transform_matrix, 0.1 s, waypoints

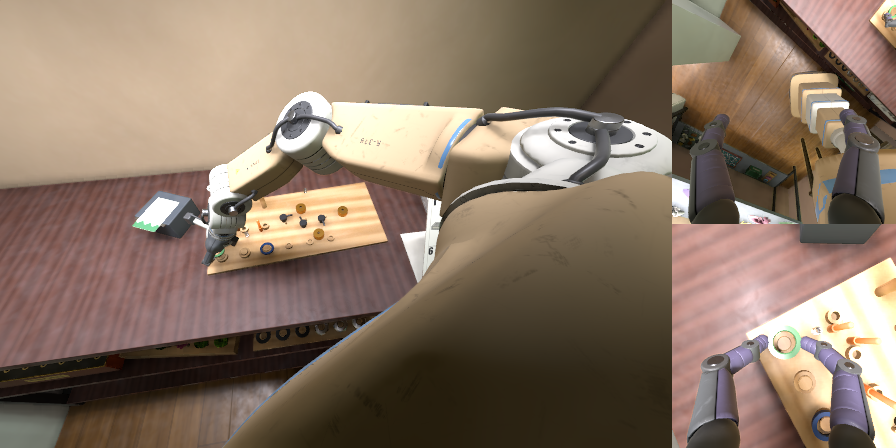R 553 -108 853, 43 19 -88, 41 -91 0, 34, tips 0 -25 145, 0 26 146. L 355 313 1280, 0 0 -100, 0 -100 0, 126, tips 0 75 146, 0 -74 147. Base. Head -48 53. Camera 67 -54 1468, 40 -45 -80, -74 -67 0
right matrix: 0.807 0.406 0.429 0.553 0.359 -0.914 0.190 -0.108 0.469 0.000 -0.883 0.853; gripper: 0.034; thumb: 0.000 -0.025 0.145; index: 0.000 0.026 0.146
left matrix: 1.000 0.001 -0.002 0.355 0.001 -1.000 -0.001 0.313 -0.002 0.001 -1.000 1.280; gripper: 0.126; thumb: 0.000 0.075 0.146; index: 0.000 -0.074 0.147
base: 0.000 0.000 0.000
head: -0.839 0.930

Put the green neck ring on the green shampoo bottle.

right matrix: 0.809 0.404 0.427 0.553 0.359 -0.915 0.186 -0.108 0.466 0.003 -0.885 0.889; gripper: 0.020; thumb: 0.000 -0.014 0.142; index: 0.000 0.010 0.142
left matrix: 1.000 0.001 -0.001 0.356 0.001 -1.000 -0.001 0.313 -0.001 0.001 -1.000 1.280
head: -0.839 0.926
